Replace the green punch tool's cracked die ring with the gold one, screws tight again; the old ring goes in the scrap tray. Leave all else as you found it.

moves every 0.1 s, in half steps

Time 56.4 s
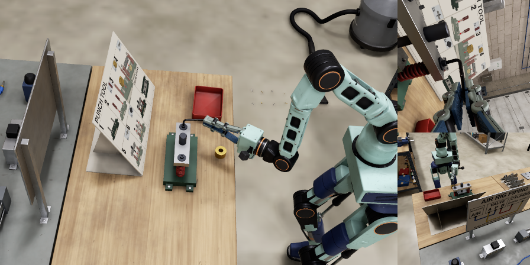C551 R536839538412502547498400500006e607751516

R500500522500478500500
R496500527500478500500
R495500531502478500500
R493500532502478500500
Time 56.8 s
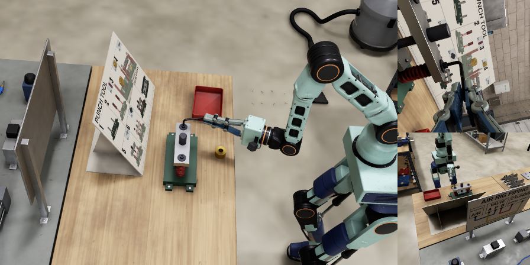C551 R536839541404502529498400499006e608750523

R493502530500480500500
R492500528500480500500
R490500526502480500500
R490500526502478500500
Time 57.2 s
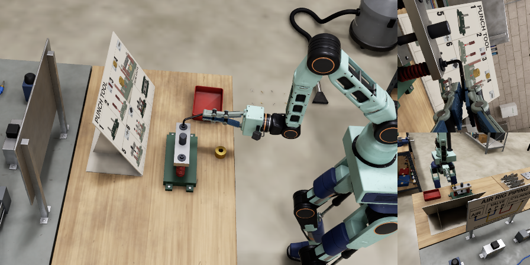C551 R535839546401502510497400499006e608750531

R490500524500478500500
R489500522500478502500
R489500520500478502500
R490500516500482500500
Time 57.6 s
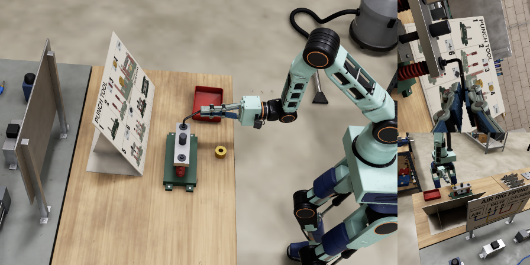C551 R533840550400502491498400499006e608752539

R497500505502498500500
R505500493502514500500
R507500491500514500500
hold
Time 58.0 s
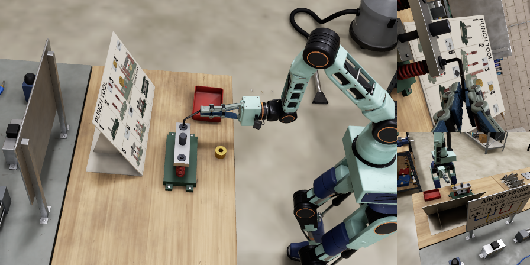C551 R534840550400502495498400498006e609751538

hold
hold
hold
R498500502
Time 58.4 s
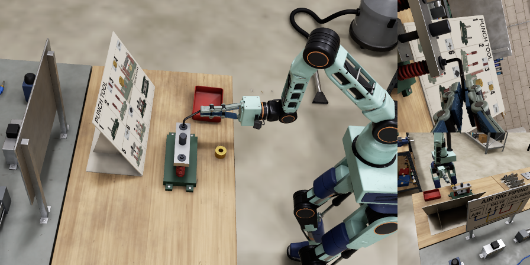C551 R534840550400502494498400499006e609752538

R496500503500498500500
R496498503
R498496500
R500490500
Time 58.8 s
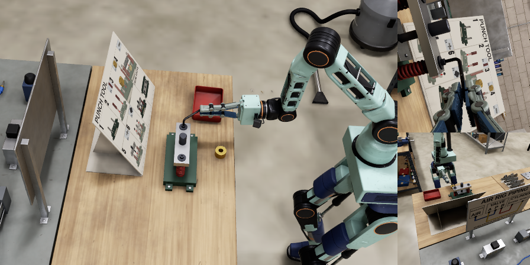C551 R533839550400502493498400499006e609751538

R500488500
hold
R500498500
hold
hold
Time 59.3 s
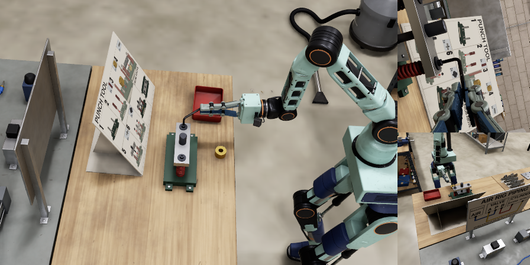C551 R533838550400502493498400499006e610750538

R503486493500504502500
R507474483499508504500
R513472467499518508500
R516480459498528512500
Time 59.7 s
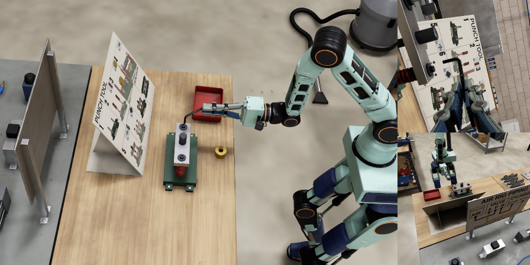C551 R535833545400498503502400499006e612747534

R519484452498534512500e489504443
R522484450497534509500e494500436
R525480443497536505500e508490436
R524480435496536499500
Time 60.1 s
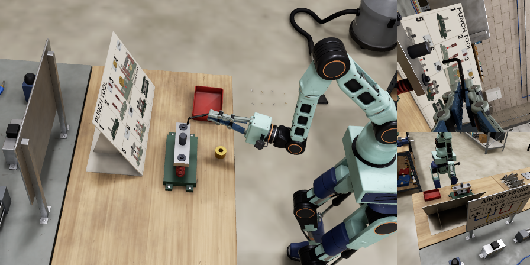C551 R540829534405494530507400500006e611746522

R518486424498534488500
R506490416499530480500
R490498414500524474500
R476506417501522471500
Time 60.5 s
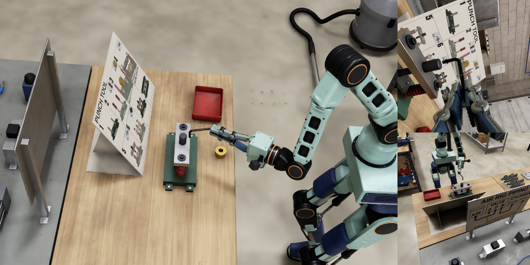C551 R539827516413507549491400500006e619741509

R474514425502518475500
R477520435503516479500
R482518452504512485500
R488514465502510489500
